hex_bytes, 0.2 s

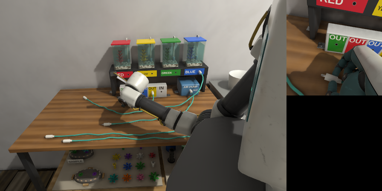R -110 447 738, -44 89 10, 21 0 98, 3, tips 18 31 106, 19 55 108, 6 44 66, -10 41 59, -21 41 53. Base. Camera 466, -2 48 88, 100 4 0

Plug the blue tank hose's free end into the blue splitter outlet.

8028167D67F37F6849FFF80680E7F88017F47F1800800800800800800800800800800800800
